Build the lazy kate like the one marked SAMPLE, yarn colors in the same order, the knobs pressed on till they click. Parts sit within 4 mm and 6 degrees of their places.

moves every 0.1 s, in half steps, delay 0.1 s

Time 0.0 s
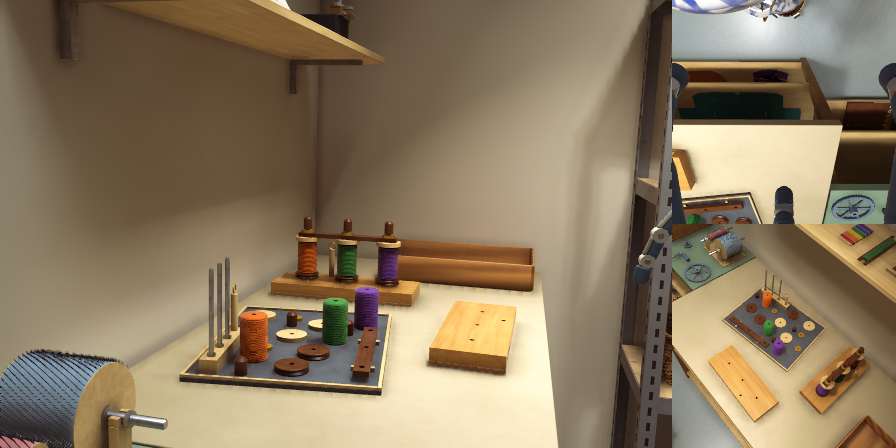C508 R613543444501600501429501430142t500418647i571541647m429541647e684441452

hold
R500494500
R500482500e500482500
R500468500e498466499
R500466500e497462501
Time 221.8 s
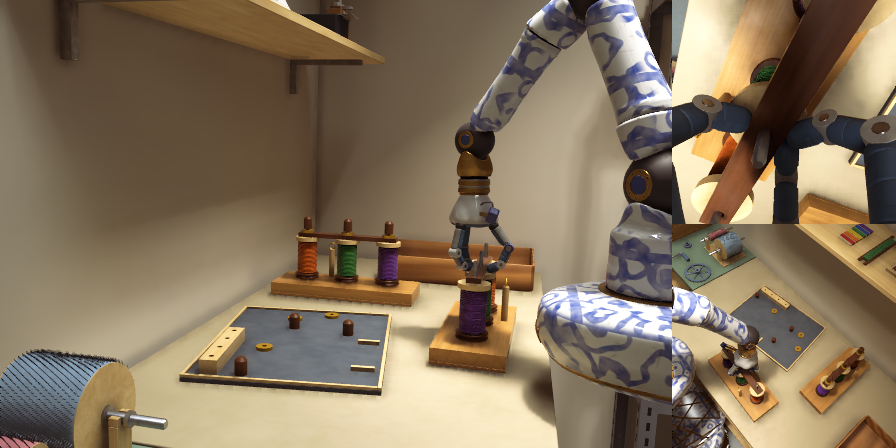C508 R568569569503600494406505533019t500466633i509506630m495505631e606444538

Rt500497505i503501500m497501500
Rt500493509i507504501m492503501
Rt500489513i515508502m483508501
Ri515509502m481509501
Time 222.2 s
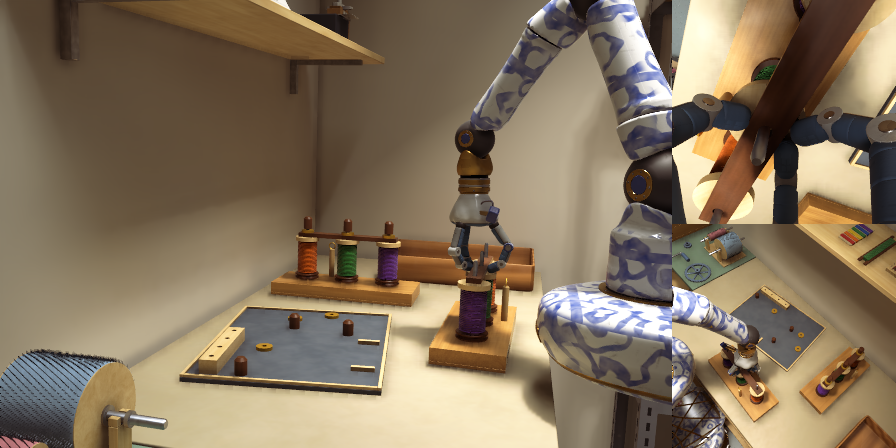C508 R568568569504600494406505533026t500466636i514508631m490507632e606444538

Rt500491509m485508501
R500514500499500502500
Rt500495503
R498514499t500499501
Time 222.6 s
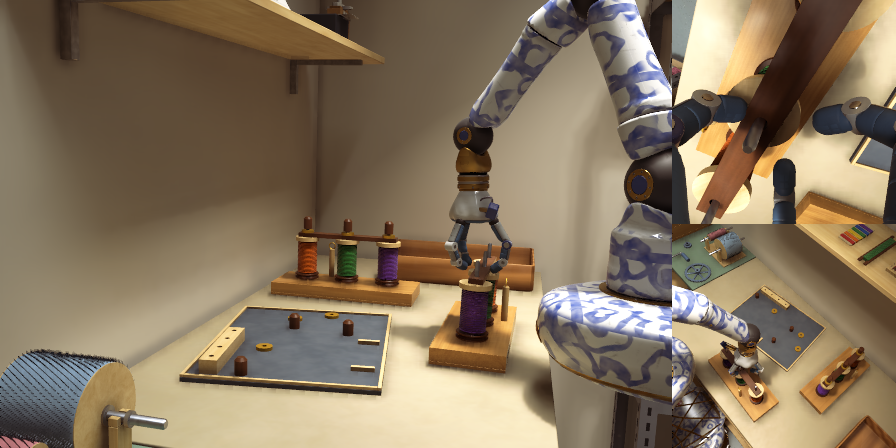C508 R568567569505600494406507533051t500461642i527516633m473516633e606444537

R498496499m499500500
R496472498t500498502
R495436498t500496501
R486410496t500497501
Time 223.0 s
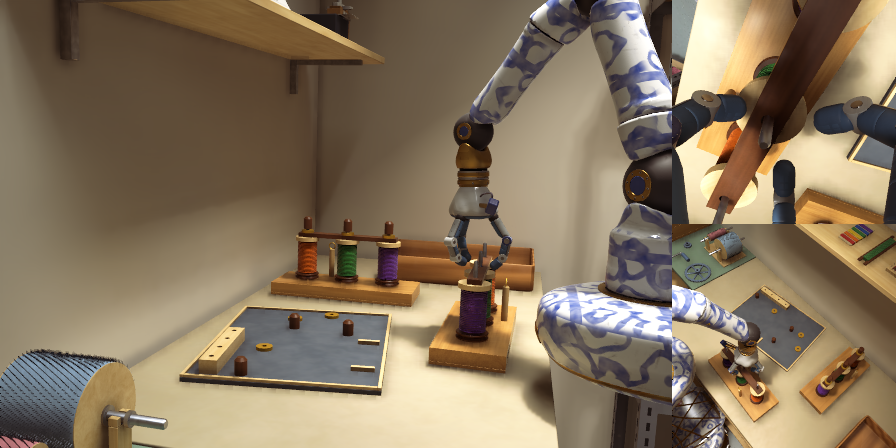C508 R568564568504600494406506533053t500460643i527516633m472516633e607443536

R459422489499496502500t500501499
R428452479499494502500t500503498
R408492475502492501500t500504496
R404522475502492501500t500504496
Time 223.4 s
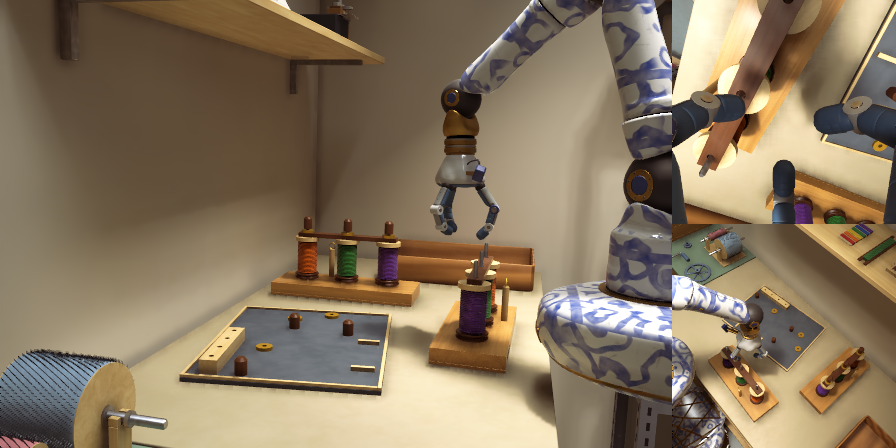C508 R557550566503600495405505530053t500461642i527516633m472516633e609440528

R402538475501492503500t500504495
R402544475501492503500t500504496
R405544474501492503500t500504496
R406544474501492503500t500503496
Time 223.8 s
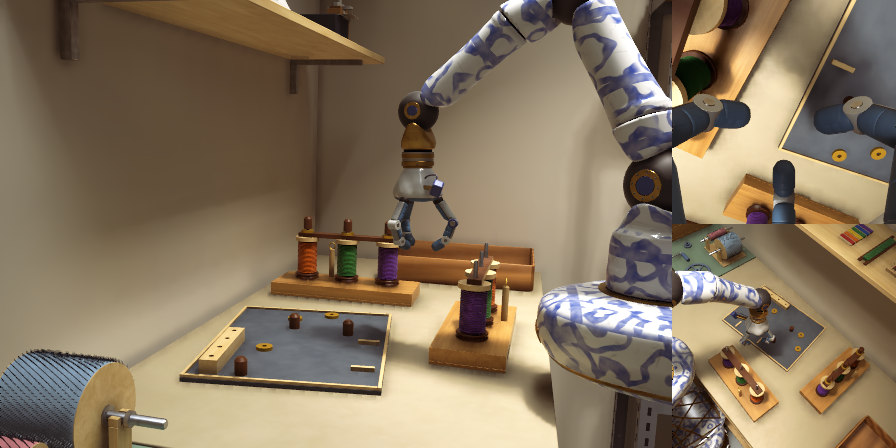C508 R537558560503600496403504524049t500466636i527516633m472516633e597446535

R406544474501494503500
R404544475503494503500
R404544475503492503500
R405544474503492503500
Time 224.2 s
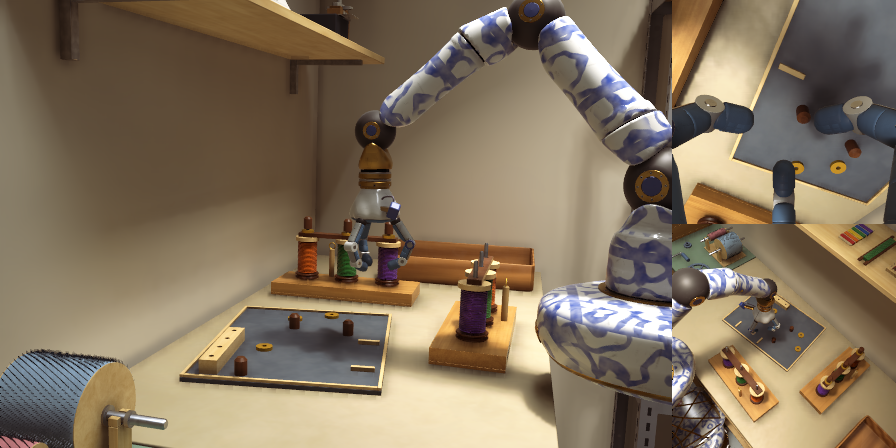C508 R517567555503600497402503520048t500468633i527516633m472516633e582455540

R405544474501492503500
R404544475501492503500
R404544475503492503500
R404544475503492503500e435580489
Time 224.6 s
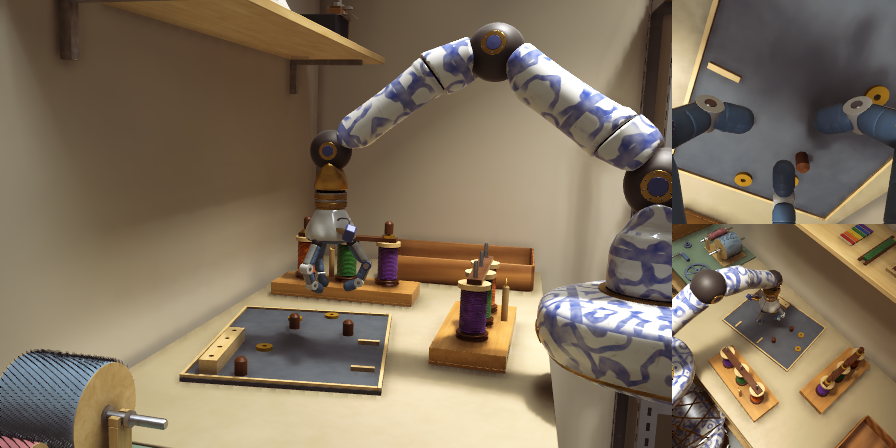C508 R497577550502600498401503514048t500468633i527516633m472516633e566469540

R406544476503492503500e437588485
R409546478503492503500e438594477
R424546480e445592476
R441546485501496503500
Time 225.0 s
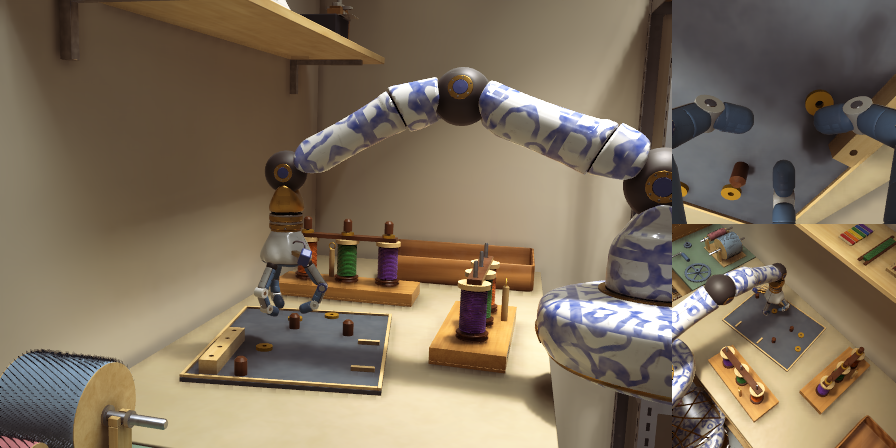C508 R478586544502600499400502509048t500468633i527516633m472516633e552487536

R462538492
R478528495
R490512498
hold
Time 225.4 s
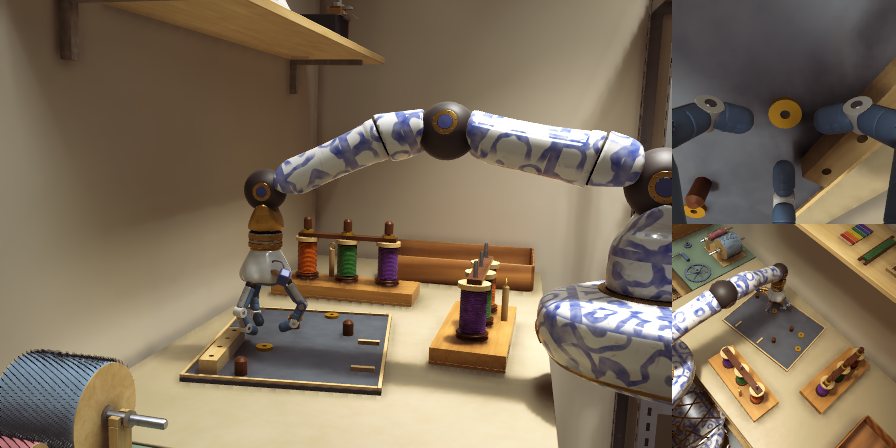C508 R471593542501600499400501508048t500468633i527516633m472516633e546502532

hold
hold
R499512502t500501500
R499524502t500503500i495497498m505497498
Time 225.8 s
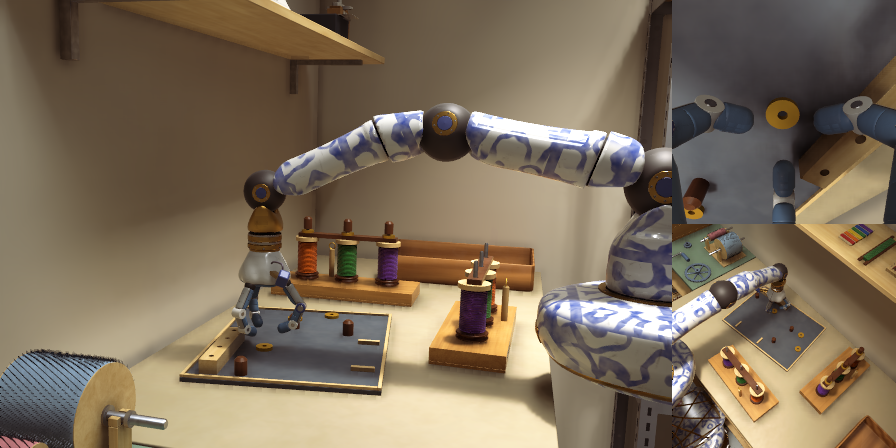C508 R471594542501600500400501508048t500468633i527516633m472516633e546502532

R502534501t500501500i498499500m502499500
R502536501502500501500t500501500i497498499m503498499
R500530500t500505497i492495496m508496496
R500520500t500499500i500500501m500500501
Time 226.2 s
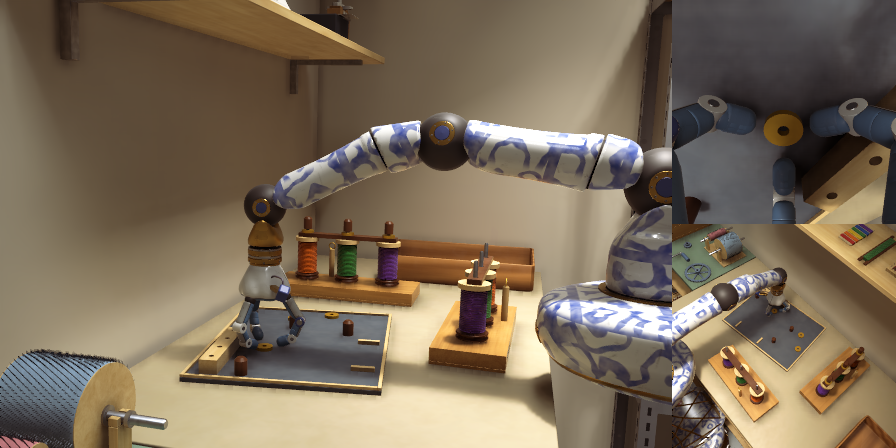C508 R471601543501600500400501508042t500470633i524514632m475514632e545506532

R500508500t500504498i495497498m505497498
Rt500499501i505503502m496502502
hold
Rt500498502i504502502m496502502
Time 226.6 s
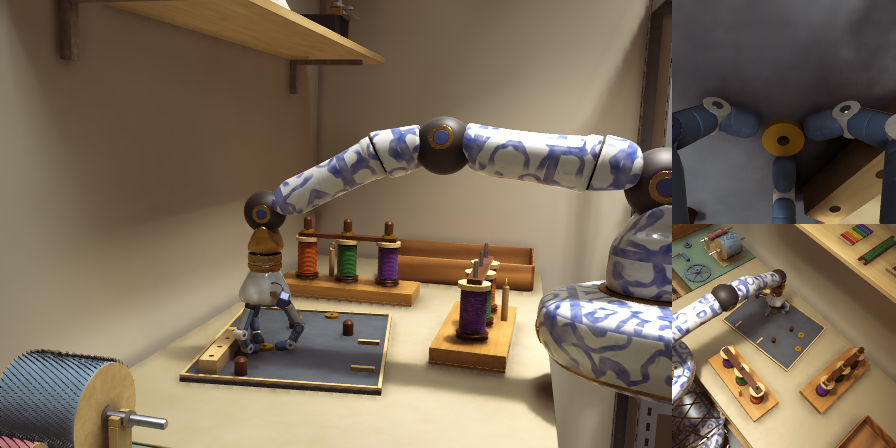C508 R471602543501600500400501508036t500473631i522513631m478513631e545508532

Rt500502501i499499501m501499501
Rt500505501i497498501m503498501
hold
Rt500505500i496498500m504498500
Ri496498500m504498500
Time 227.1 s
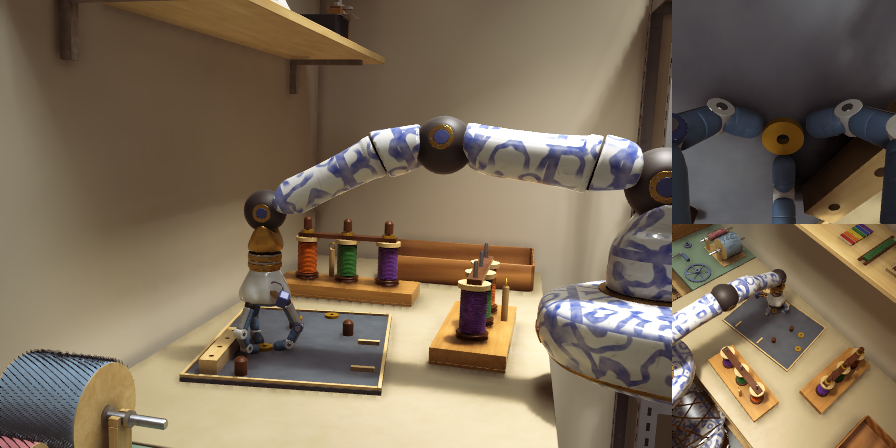C508 R471602543501600500400501508034t500476632i522513632m478512632e545508532

Rt500503500i496498500m504498500
Ri496498500m504498500
Rt500503500i496498500m504498500
Rt500503500i500500501m499500500
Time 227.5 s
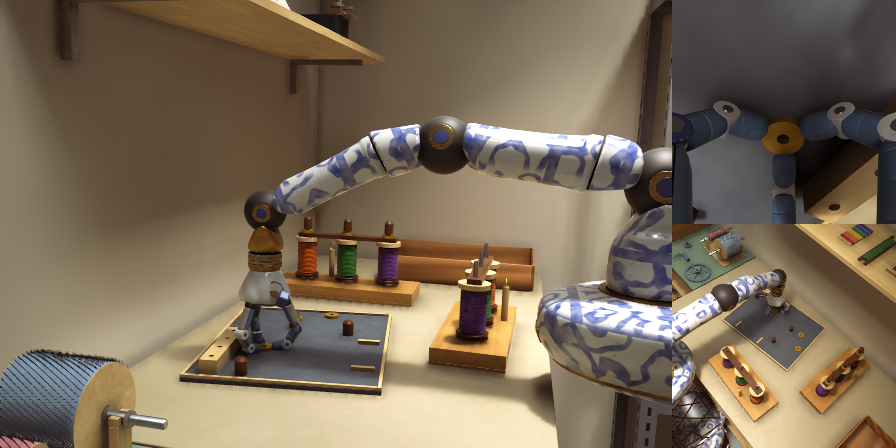C508 R471602543501600500400501508026t500479633i518510633m482510633e545508532

Rt500503498i495497497m505497497
Rt500507495i489494492m511494492
Rt500510493i484491489m516491489
R500500500i486492490
R502484501
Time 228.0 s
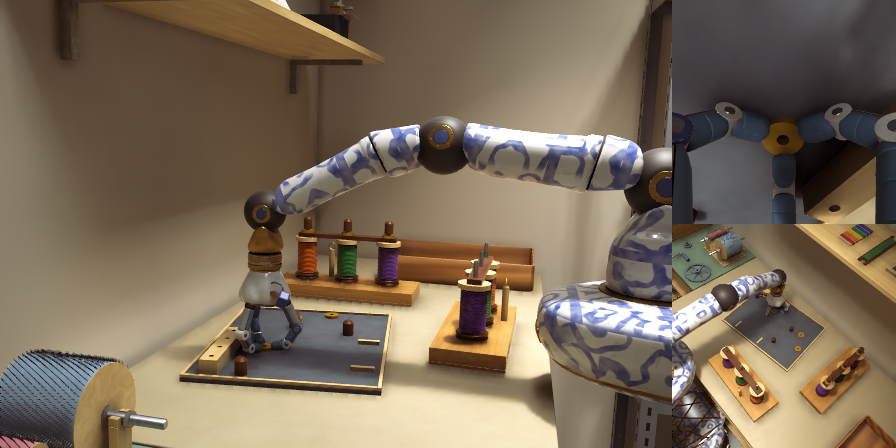C508 R471602543501600500400501508024t500480632i517510631m483510632e545508532

R506464501
R528440501
R552428501
R580432502
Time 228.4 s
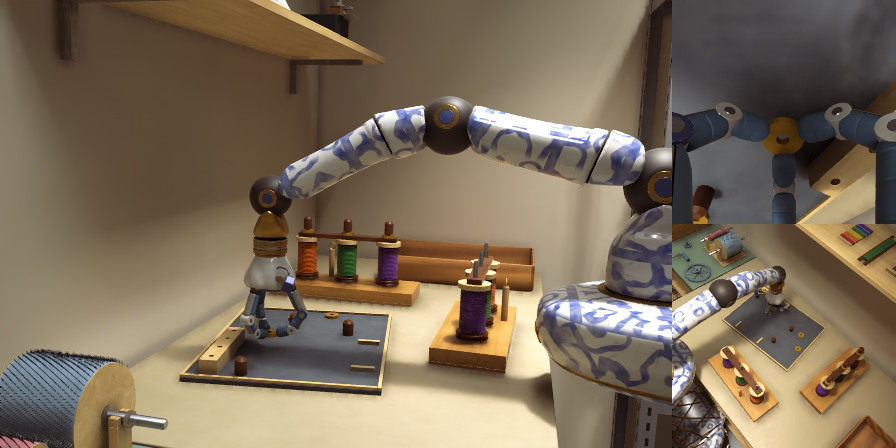C508 R474594543500600501400500508024t500480632i517510631m483510632e547499533

R598442501
R605448500
R605448500
R605448500e574416506
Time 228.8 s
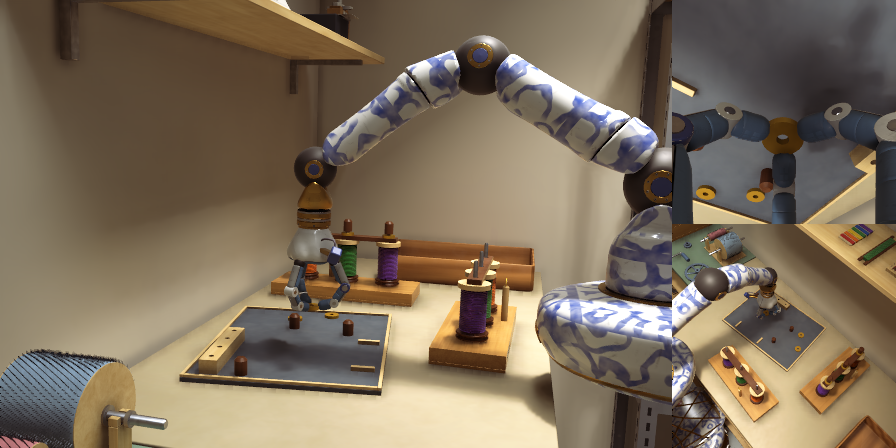C508 R494581543499600501400499508024t500480632i517510631m483510632e560475536

R607448501
R607448501500500496500
R605448500
R605450500
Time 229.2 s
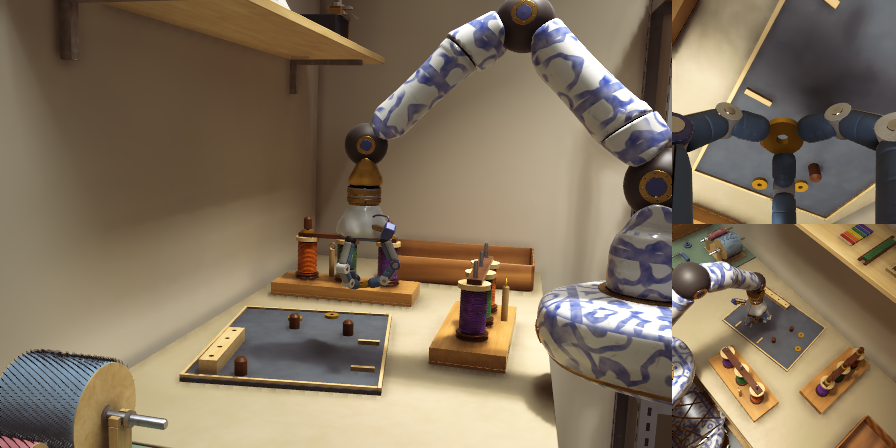C508 R516571543500600501400500508024t500480632i517510631m483510632e576457535

R604450502
R605448500
R605448500
R603450499
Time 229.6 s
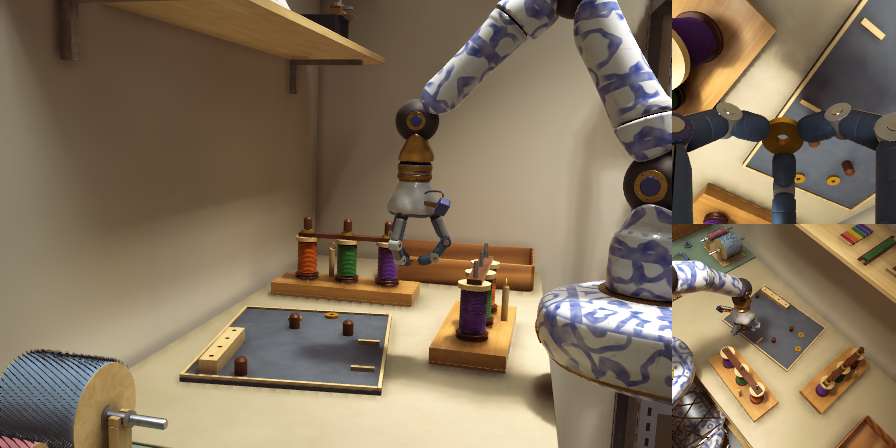C508 R538560543500600501400500508024t500480632i517510631m483510632e594444529

R603452499
R594472500
R579494500
R552512501
